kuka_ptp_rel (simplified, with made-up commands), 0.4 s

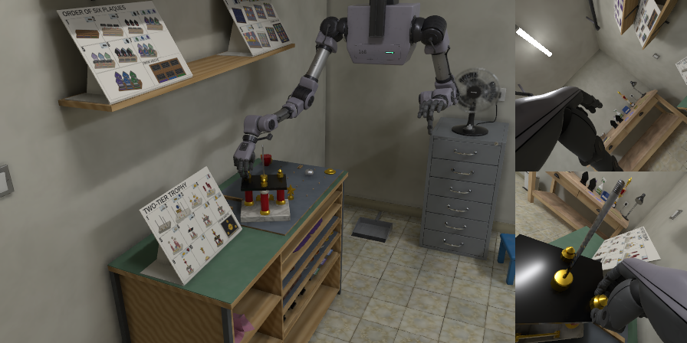R joints 23 15 63 19 -51 -9, 597 -402 181, -1 0 -100, 100 0 -1, 20, tips 14 29 123, 22 63 125, 5 64 124, -11 40 65, -27 38 59. L joints -30 12 136 0 -20 0, 420 286 427, 76 4 -65, -65 20 -73, 96, tips 15 12 123, 26 -105 124, 5 -106 125, -16 -106 122, -40 -102 103. Torso joints 681. Base. Camera 2246 535 975, -81 -44 -38, -46 89 -4

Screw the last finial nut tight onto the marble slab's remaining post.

R: PTP_REL {A1 4.00, A2 -7.93, A3 -10.56, A4 -39.49, A5 -6.32, A6 59.99}
R: GRIP(3.8)
R: SET_thumb({thumb_x 1.5, thumb_y 9.5, thumb_z -5.2})
R: SET_index({index_x -0.5, index_y -6.4, index_z -3.2})
R: SET_middle({middle_x 0.0, middle_y -6.8, middle_z -3.6})
R: SET_ring({ring_x 0.0, ring_y 0.1, ring_z -2.6})
R: SET_little({little_x -0.1, little_y 0.0, little_z -2.5})
